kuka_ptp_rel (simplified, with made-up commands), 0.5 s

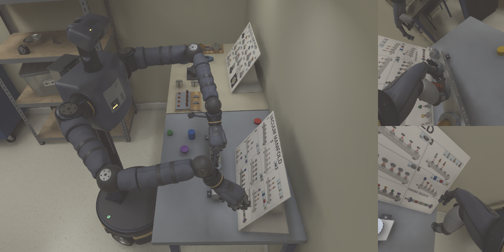R joints 77 34 -68 63 58 -64 26, 738 -263 154, 1 0 -100, 100 3 1, 58, tips 15 11 124, 24 83 125, 6 84 125, -10 40 66, -21 39 60. L joints 95 23 -112 83 103 -34 -9, 585 -2 87, 0 -1 -100, -45 89 -1, 31, tips 21 -23 124, 24 -66 125, 6 -72 125, -10 -43 56, -22 -42 51. Torso joints 713. Base. Camera 834 -790 1062, -30 65 -69, 93 36 -7

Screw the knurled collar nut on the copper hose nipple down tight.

R: PTP_REL {A1 -0.01, A2 0.23, A3 0.02, A4 0.45, A5 -0.05, A6 -0.11, A7 0.21}
R: GRIP(57.9)
L: PTP_REL {A1 0.20, A2 0.07, A3 -0.14, A4 0.32, A5 -0.17, A6 0.11, A7 0.33}
L: GRIP(38.1)
L: SET_thumb({thumb_x 10.0, thumb_y 36.2, thumb_z 12.0})
L: SET_index({index_x 1.7, index_y -13.8, index_z 3.2})
L: SET_middle({middle_x -0.4, middle_y -21.5, middle_z 6.2})
SET_base({forward 0.2, left 0.0, turn_left 0.05})
